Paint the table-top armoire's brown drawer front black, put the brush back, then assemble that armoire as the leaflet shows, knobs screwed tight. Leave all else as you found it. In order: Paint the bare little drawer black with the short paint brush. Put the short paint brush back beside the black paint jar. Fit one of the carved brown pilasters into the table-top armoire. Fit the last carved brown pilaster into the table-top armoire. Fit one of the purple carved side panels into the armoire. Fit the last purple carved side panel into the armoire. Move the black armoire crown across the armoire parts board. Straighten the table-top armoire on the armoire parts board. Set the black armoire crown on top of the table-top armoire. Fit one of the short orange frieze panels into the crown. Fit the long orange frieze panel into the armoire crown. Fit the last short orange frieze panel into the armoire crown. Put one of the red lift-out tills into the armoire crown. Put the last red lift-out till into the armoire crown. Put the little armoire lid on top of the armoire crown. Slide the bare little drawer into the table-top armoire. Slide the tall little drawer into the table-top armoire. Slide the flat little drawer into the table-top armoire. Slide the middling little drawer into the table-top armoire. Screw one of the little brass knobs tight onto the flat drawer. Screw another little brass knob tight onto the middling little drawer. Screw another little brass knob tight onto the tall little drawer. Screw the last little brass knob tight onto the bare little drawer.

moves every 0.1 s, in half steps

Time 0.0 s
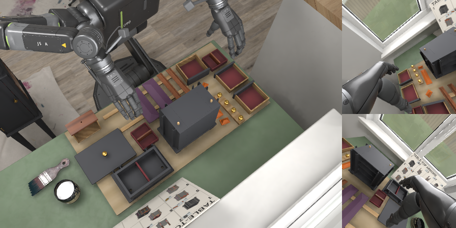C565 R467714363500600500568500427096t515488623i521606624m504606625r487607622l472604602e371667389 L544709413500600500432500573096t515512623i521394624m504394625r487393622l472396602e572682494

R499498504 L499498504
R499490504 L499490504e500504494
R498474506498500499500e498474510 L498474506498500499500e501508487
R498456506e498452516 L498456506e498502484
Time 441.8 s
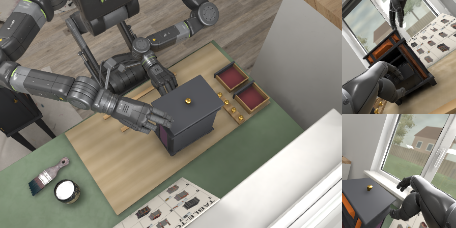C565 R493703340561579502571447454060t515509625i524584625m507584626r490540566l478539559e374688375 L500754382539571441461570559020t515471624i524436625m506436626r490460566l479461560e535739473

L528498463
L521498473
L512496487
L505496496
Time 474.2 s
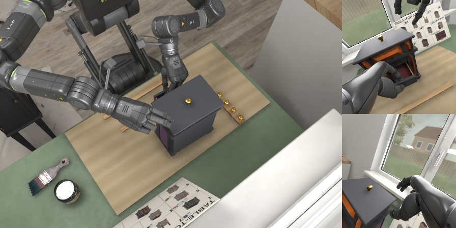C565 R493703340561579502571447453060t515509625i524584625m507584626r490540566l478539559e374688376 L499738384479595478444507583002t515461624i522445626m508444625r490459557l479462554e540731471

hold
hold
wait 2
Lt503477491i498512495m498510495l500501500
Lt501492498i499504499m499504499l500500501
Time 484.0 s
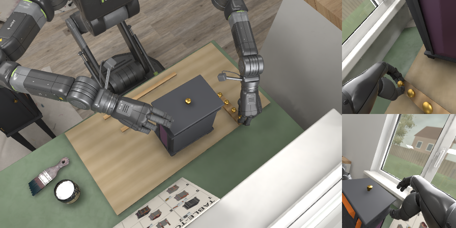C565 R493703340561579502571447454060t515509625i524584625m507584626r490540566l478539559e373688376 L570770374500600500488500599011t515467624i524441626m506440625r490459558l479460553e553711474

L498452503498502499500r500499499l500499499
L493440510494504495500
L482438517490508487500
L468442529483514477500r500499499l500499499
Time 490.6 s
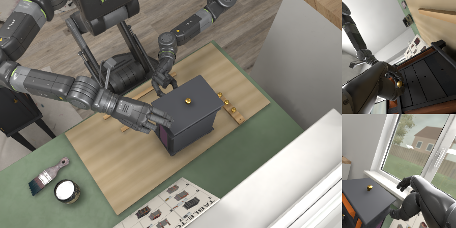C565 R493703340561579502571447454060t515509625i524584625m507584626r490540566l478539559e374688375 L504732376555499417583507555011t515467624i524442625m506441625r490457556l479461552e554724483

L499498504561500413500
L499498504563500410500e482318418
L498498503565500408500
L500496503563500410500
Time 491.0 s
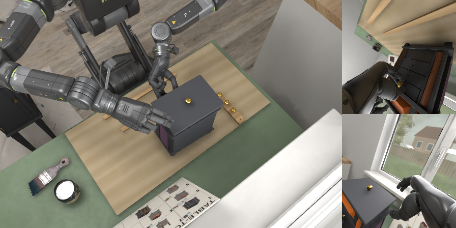C565 R493703340561579502571447453060t515509625i524584625m507584626r490540566l478539559e373688375 L504732376555499416563435542011t515467624i524442625m506441625r490457556l479461552e551689467

L500498503563500410500
L500498503563498410500e393406429
L499496502562498409500e407472437
L499498502561498410500e426536442
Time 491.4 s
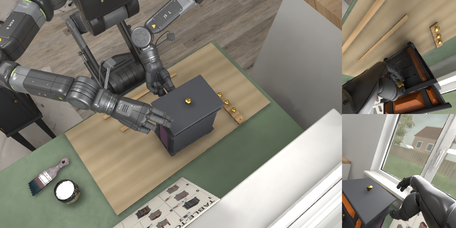C565 R493702340561579502571447454060t515509625i524584625m507584626r490540566l478539559e373688376 L504731376555499416505400504011t515467624i524442625m506441625r490457556l479461552e532670454

L499500502563498410500e436570446
L499500502563498410500e438580453
L499498502559498412500e439582461
L498500503542498439500e454556475
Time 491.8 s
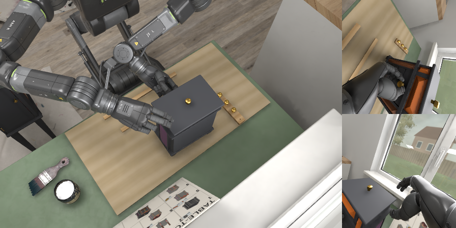C565 R493703340561580502571447454060t515509625i524584625m507584626r490540566l478539559e374688375 L504732376554501416444426463011t515467624i524442625m506441625r490457556l479461552e520685444

hold
L499498504502500494500
hold
L499498502
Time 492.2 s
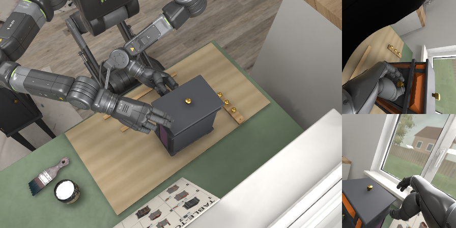C565 R493703340561579502571447454060t515509625i524584625m507584626r490540566l478539559e374688375 L504732376555500416436436458011t515467624i524442625m506441625r490457556l479461552e517687443

hold
Lt501492498i499504499m500504499l500501501
L500498503499500502500t500499500i500501500m500501500l500500501e504514501
L500498503489500514500t500501500i500499500m500499500l500499500e520522507
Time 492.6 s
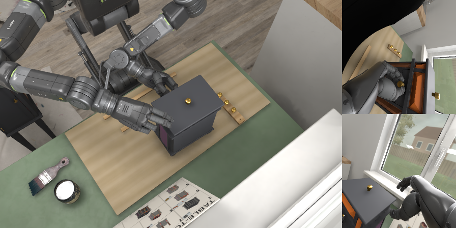C565 R493703340561579502571447454060t515509625i524584625m507584626r490540566l478539559e374688375 L504732376555500416436436458012t515468624i525441626m506440625r490457556l479461553e517688443

L502500504467502550500t500501500i500499500m500499500l500499500
L502500504447504580500t500502500i500498500m500498500
L502498504435504592500i500498500m500498500
L502498504434502593500t501501500
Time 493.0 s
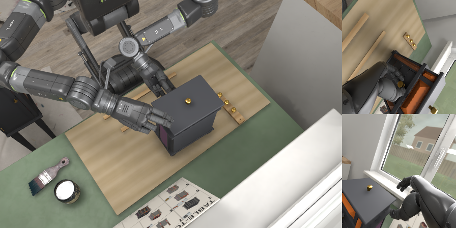C565 R493703340561579502571447454060t515509625i524584625m507584626r490540566l478539559e374688375 L504732376554499416475404485016t515470625i525439626m506438625r490457556l478460553e532694451

L500498503434502593500
L499498502433504592500i500498500m500499500r500501502l500500502
L498500503433504592500i499498500r500501504l501502503
L499500504431502594500
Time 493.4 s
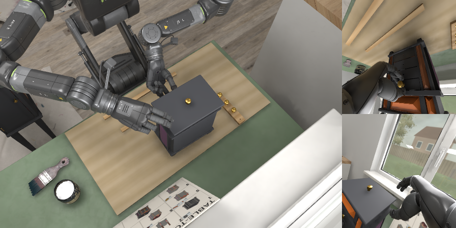C565 R493703340561579502571447453060t515509625i524584625m507584626r490540566l478539559e374688376 L504732376554496416541414530018t515471625i524437626m506437625r490458558l478461554e548711467

L499498504431500591500r500501507l501501503
L498498503431500591500r500501505
L496498502431500591500r500501505
L496500502433500588500l500500501
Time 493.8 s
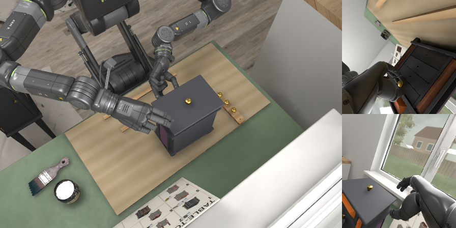C565 R493703340561579502571447454060t515509625i524584625m507584626r490540566l478539559e373688376 L504731376559495419578479558019t515471625i524437626m506437625r490459564l479462557e546738485

L498500503440498582500l500500501
L498500503446498574500l500500501e347630559
L499502504462498549500l500499501
L499504504483498519500
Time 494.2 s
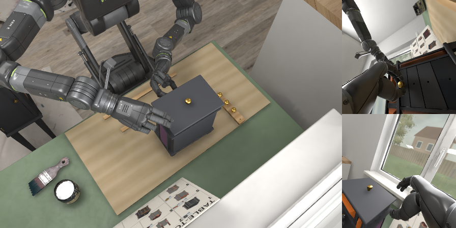C565 R493703340561579502571447453060t515509625i524584625m507584626r490540566l478539559e373688376 L504732376562498422573540556019t515471625i524436626m506437625r490460566l479462558e520763497

L500500503l500499501
Lm500499500
L500500503500500500500
hold
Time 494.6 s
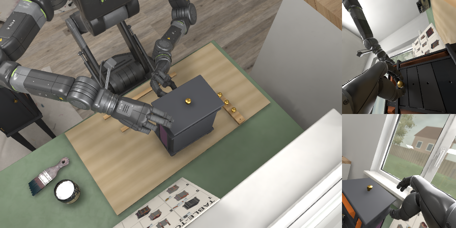C565 R493703340561579502571447454060t515509625i524584625m507584626r490540566l478539559e374688375 L504732376562497422571542556020t515471625i524436626m507436625r490460566l479461559e517765498

hold
Lt500494500i500505500m500505500
hold
Lt500494500i500506500m500505500
Lt500497499i500502499m500501499
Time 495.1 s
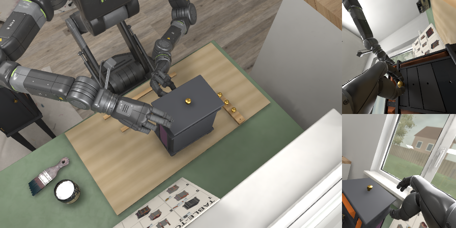C565 R493703340561579502571447454060t515509625i524584625m507584626r490540566l478539559e374688375 L503732376562497422572542556013t515468625i524440626m507439626r490460566l479461559e517765498

Lt500490497i499504498m500504498r500500499l500500499
Lt501484494i498507497m499507496r500500497l501500497
L500496503507500488500t501481493i498509497m499509496
L499494502526500459500t502483494r500500497
L500496500545500434500r500500497l501500498
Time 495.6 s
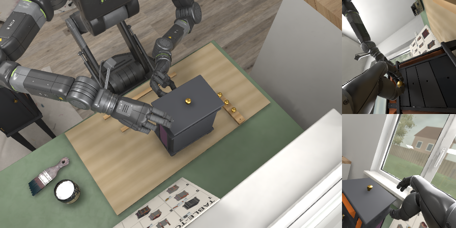C565 R493703341561579502571447454060t515509625i524584625m507584626r490540566l478539559e374688375 L503732376562495422576529559011t515466624i523441625m506440625r491460563l479461556e526760496

L502500501555500421500t501482494m500507497l500500498e638364434
L503500502559502416500r499500497l500500498
L502500504561502413500r499500497l500500498
L502498504561500413500
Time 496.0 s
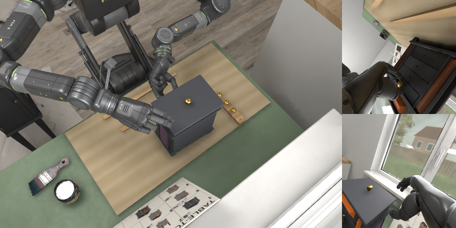C565 R493703340561579502571447453060t515509625i524584625m507584626r490540566l478539559e373688375 L504732376558491419572459556011t516466624i524441625m506441625r490460560l479461554e548732481

L500498503559500412500r500499497l500499498
L500498503560500415500
L502496504560500415500
L500496503560500415500r500499499l500499499
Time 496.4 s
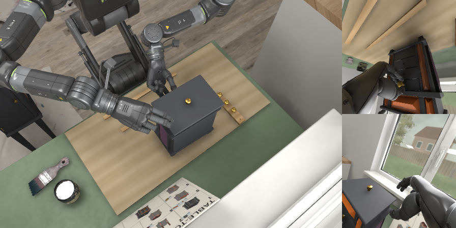C565 R493703340561579502571447454060t515509625i524584625m507584626r490540566l478539559e373688375 L504732376551490415527408527011t515466624i523441625m506441625r490459557l478460552e547710465

L502496501560500415500
L500496503558498414500
L500496503557498415500r500498499l500499499
L502496501557498415500e431494452
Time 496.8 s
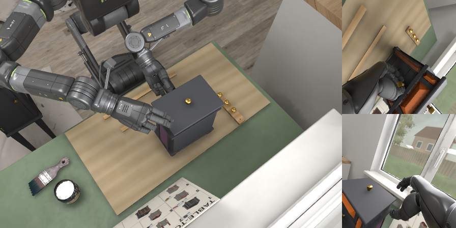C565 R493703340561579502571447453060t515509625i524584625m507584626r490540566l478539559e374688375 L504732376547496412466407486011t515466624i523441625m506441625r490458556l478459551e534695452

L502496501558500414500e438540466
L500498503554498423500e447554477
L500498503534498453500
hold
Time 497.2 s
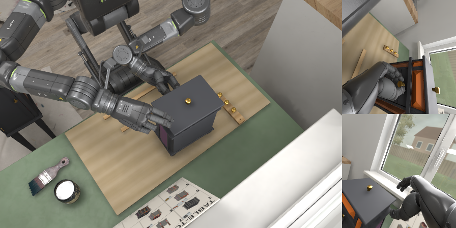C565 R493703340561579502571447454060t515509625i524584625m507584626r490540566l478539559e374688375 L504732376547503412427446459011t515466624i524441625m506441625r490457556l478458550e524701447

L502498501500500497500
hold
Lt501483494
Lt500492498i499504499m500503499
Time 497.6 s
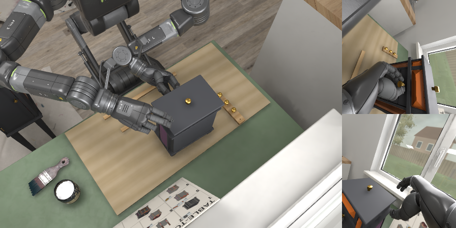C565 R493703340561579502571447454060t515509625i524584625m507584626r490540566l478539559e374688375 L504732376547502412426447459011t515467624i524441625m506441625r490457556l478458550e523701447

L500500503499500502500t500501500i500499500m500499500e500510500
L499500502485500523500e515538514
L499500502463500555500t500501500i500498500m500498500
L500500503446500577500t500502500i500498500m500498500
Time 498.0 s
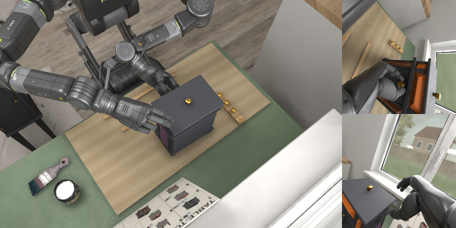C565 R493703340561579502571447454060t515509625i524584625m507584626r490540566l478539559e374688375 L504732376547500412443424470015t515469625i524439625m506439625r490457556l478458550e527707449

L502500504440500585500i500498500
L500500503442500586500
L499498502442502586500t500501500
L499498502440502585500
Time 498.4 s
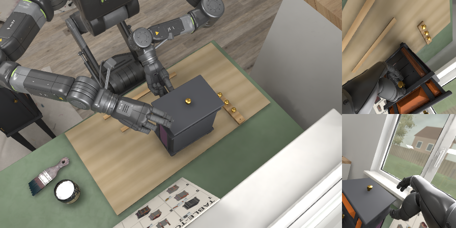C565 R493703340561579502571447454060t515509625i524584625m507584626r490540566l478539559e374688375 L504732376549494413501400508018t515471625i524437625m506437625r490457556l478458550e537720460

L500498503440500585500
L498498503440500585500r500501502l500501501
L498498503440500585500i500499500m500499500r500502504l500502504
L498498503439502587500t500499500r500501503l501503504
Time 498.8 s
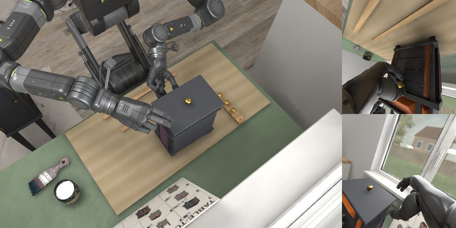C565 R493703340561579502571447454060t515509625i524584625m507584626r490540566l478539559e374688376 L504732376556491417556431545019t515471625i524437625m506437625r490458558l478460553e541736476

L498498503439502587500r500502506l501501505
L498496503440500585500
L496496502440500585500r500500504l500500502
L494496501440500585500r500500502l500500502
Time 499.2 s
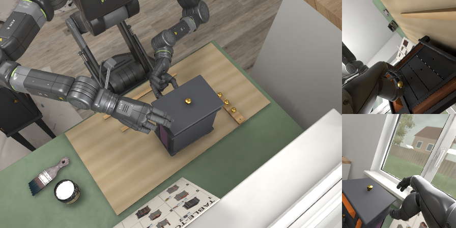C565 R493703340561579502571447454060t515509625i524584625m507584626r490540566l478539559e373688376 L504731376561494421579499561019t515470625i524436626m506436625r490459563l478460557e529757492

L496496502439500584500r500500502e303598554
L499500504454500563500l500500502
L502504504477500530500r500500502
hold
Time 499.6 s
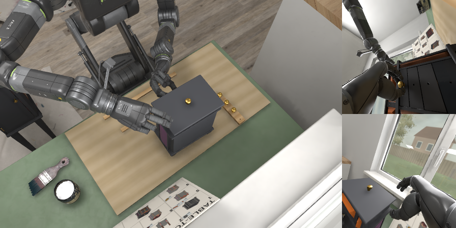C565 R493703340561579502571447453060t515509625i524584625m507584626r490540566l478539559e374688375 L503732376562497422572543555019t515470625i524436626m506436625r490460566l478460559e500770500

Ll501500501
L500498503
Lt500495500i500504500m500503500
Lt500493500i500505500m500505500
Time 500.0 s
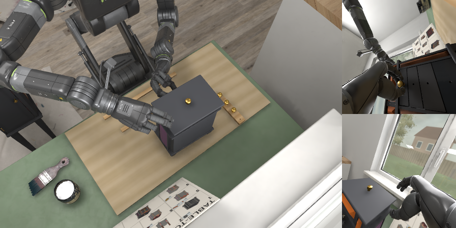C565 R493703340561579502571447454060t515509625i524584625m507584626r490540566l478539559e374688375 L504732376562497422572543555016t515468625i524438626m506438625r490460566l479461559e499770500

Li500506500
Lt500499499i500501500m500505500
Lt501492498i499503499m500502499r500500499
Lt501485495i499506497m500504497r500500497l500500498
Lt502481494i499508497m500505497
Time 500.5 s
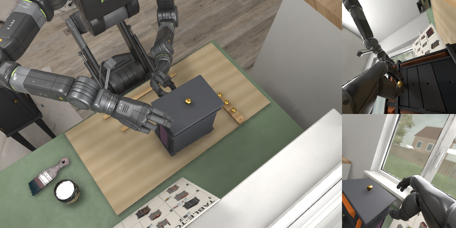C565 R493703340561579502571447453060t515509625i524584625m507584626r490540566l478539559e374688375 L504732376562497422572543555012t515467625i524440625m506440625r490460565l479460559e499770500

Lt501485495i499506498r500500497l501500497
L499496502506500492500r500500497
L497496500526500462500i498507498l501500498
L499496502545500431500t502485495r500500497l500500498e675434465
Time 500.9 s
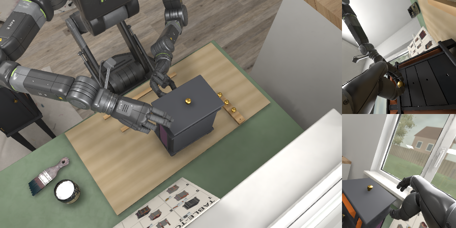C565 R493703341561579502571447454060t515509625i524584625m507584626r490540566l478539559e374688375 L503732376562495422577522559011t515467625i524441625m506441625r491460561l479460556e508768499

L503500502556500417500t502481494m499505498l500500498
L503500502558500414500t502480493i499508497m499506497r499500497l500500498
L502500504561500413500l500500498
L502500504561502413500r500499497l500499498
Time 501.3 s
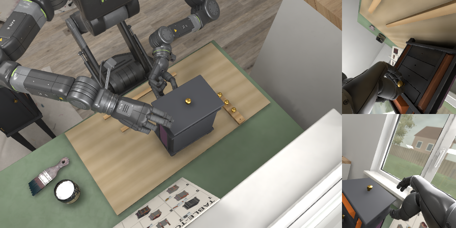C565 R493703340561579502571447453060t515509625i524584625m507584626r490540566l478539559e373688375 L504732376557490419568450554010t515466624i524440625m506441625r490460558l479460553e538747486

L502500504560502415500r500499498l500499498
L503498502561500413500
L502498501561500413500
L502498504561500413500r500499499l500499499
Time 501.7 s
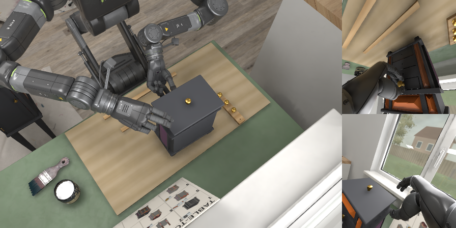C565 R493703340561579502571447453060t515509625i524584625m507584626r490540566l478539559e373688375 L504732376550491414521405522010t515466624i524441625m505441625r490459557l479459552e542726469

L502498504561500413500
L502498504559498412500
L502498504558498414500r499498499
L503498502559498416500e443450446
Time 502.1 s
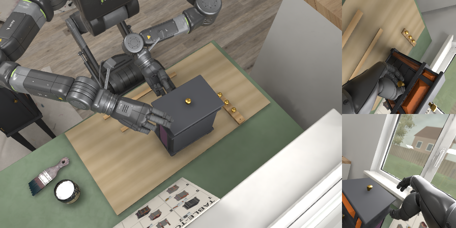C565 R493703340561579502571447453060t515509625i524584625m507584626r490540566l478539559e374688375 L504732376546497411458411482010t515466624i524441625m505441625r490457556l478458551e534710454

L503498502559498416500e441466455
L500498503554500423500
L500498503532500451500e464470475
hold
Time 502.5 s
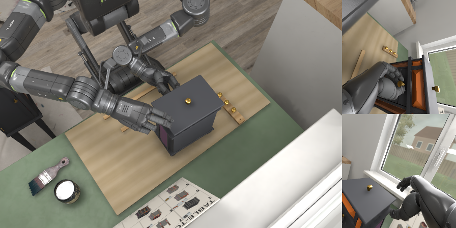C565 R493703340561579502571447453060t515509625i524584625m507584626r490540566l478539559e374688375 L504732376546502411425447460010t516466624i524441625m505441625r490457555l478458551e524703447

hold
Lt500482494
hold
Lt500487496i498506498m500504498
Lt500496499i499502500m500501500
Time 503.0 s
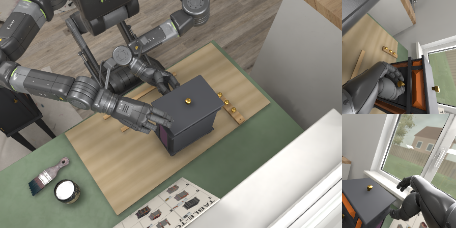C565 R493703340561579502571447454060t515509625i524584625m507584626r490540566l478539559e374688375 L504732376546502411426446460010t515466624i524441625m505441625r490457555l478458551e524703447

L500498503496500509500t500501500i500499500m500499500e505514504
L500500503475500539500t500501500i500499500m500499500e524544521
L502500501454500568500t500502500i500498500m500498500
L503500502441498584500t500502500i500498500m500497500e550550543
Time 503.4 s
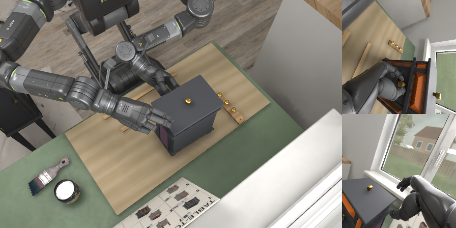C565 R493703340561579502571447453060t515509625i524584625m507584626r490540566l478539559e374688375 L504732376546500411442424470015t515469625i524439625m505439625r490457555l478458551e528710451

L500498503441500588500i500498500m500499500
L500498503441500588500
L500498503440500585500t501500499
L499498502439500587500
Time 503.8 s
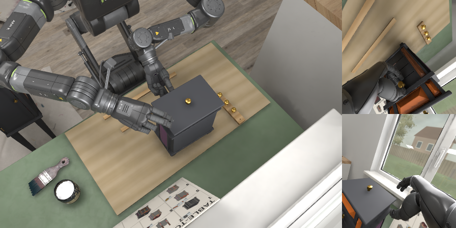C565 R493703340561579502571447454060t515509625i524584625m507584626r490540566l478539559e374688375 L504732376550494413501400508018t515471625i524437625m505438625r490457555l478458551e538722462

L499496502439500587500
L498498503440500585500t501499500
L498498503440502585500
L498496503440502585500
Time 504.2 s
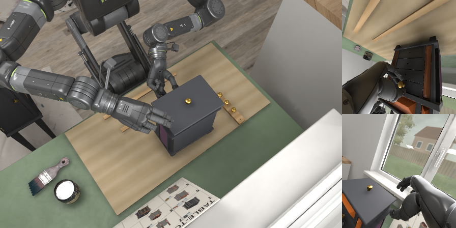C565 R493703340561579502571447454060t515509625i524584625m507584626r490540566l478539559e374688375 L504732376555491417557431545019t516471624i524437625m505438625r490457555l478458551e541739478

L499496502440500585500
L499498502440500585500t500499500e415608579
L496496502439500587500
L498496503437500586500
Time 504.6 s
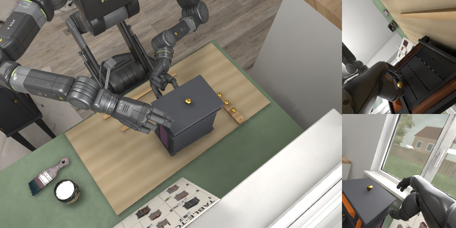C565 R493703340561579502571447454060t515509625i524584625m507584626r490540566l478539559e373688376 L504732376561495421579500561018t516470625i524437625m505438625r490457555l478458551e525760494

L498498503445500576500
L499502504468500546500
L502500504
L503498502496498502500
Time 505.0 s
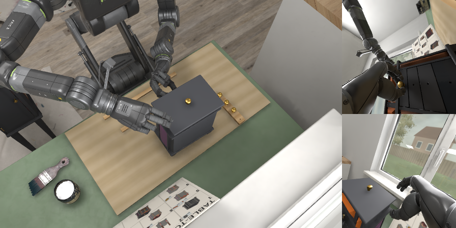C565 R493703340561579502571447453060t515509625i524584625m507584626r490540566l478539559e374688375 L503732376562498422572542556018t516470624i524437625m505438625r490457555l478458551e500770500

L503498502t500501500r500501501l500500501
Lt499499500i499501500m501499501r500502504l500501504
Lt499495500i499505500m501504501r500503510l501503509
hold
